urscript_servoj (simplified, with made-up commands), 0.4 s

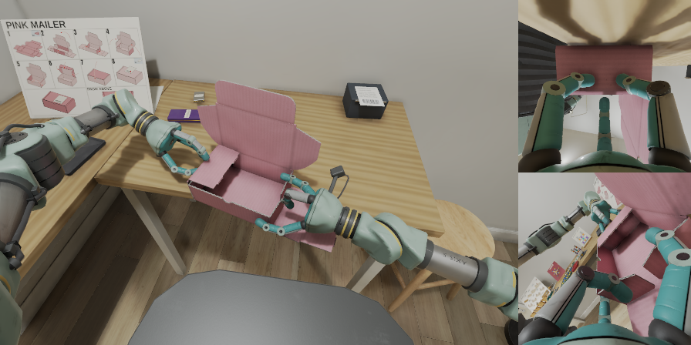R joints 42 43 -73 117 -132 1 -7, 443 31 891, 35 94 -3, 16 -9 -98, 97, tips 0 27 97, 64 31 146, -61 36 146. L joints 72 40 -86 47 -69 113 -25, 535 224 867, -27 -86 -43, 89 -5 -45, 39, tips 0 28 147, 23 -12 146, -24 -14 147. Torso joints 306. Base. Head 8 48. Camera 102 12 1339, 66 9 -75, 14 -99 0
right: servoj([0.7302, 0.7437, -1.2814, 2.0455, -2.3070, 0.0231, -0.1308])
right: rq_move(81)
right: set_thumb([0.000, 0.027, 0.097])
right: set_index([0.064, 0.031, 0.146])
right: set_middle([-0.061, 0.036, 0.146])
left: servoj([1.2646, 0.7026, -1.5005, 0.8212, -1.2072, 1.9765, -0.4396])
left: rq_move(186)
left: set_thumb([0.000, 0.028, 0.147])
left: set_index([0.023, -0.012, 0.146])
left: set_middle([-0.024, -0.014, 0.147])
set_torso([0.306])
set_base([0.000, 0.000, 0.0000])
set_head([0.1404, 0.8395])

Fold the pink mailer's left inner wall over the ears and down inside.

right: servoj([0.7280, 0.7438, -1.2932, 2.0363, -2.2887, 0.0139, -0.1118])
right: rq_move(93)
right: set_thumb([0.000, 0.027, 0.098])
right: set_index([0.059, 0.043, 0.148])
right: set_middle([-0.053, 0.031, 0.148])
left: servoj([1.2628, 0.7015, -1.4995, 0.8239, -1.2054, 1.9740, -0.4381])
left: rq_move(179)
left: set_index([0.027, -0.016, 0.149])
left: set_middle([-0.023, -0.013, 0.147])
set_base([0.000, 0.000, 0.0003])
